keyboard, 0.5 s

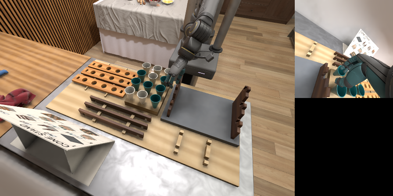R 118 444 453, 0 100 0, -79 0 -61, 25, tips 12 20 105, 18 58 105, 4 58 105. Base. Camera 636, 1 77 64, 100 -1 0

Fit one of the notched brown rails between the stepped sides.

B 1 -20 0.0
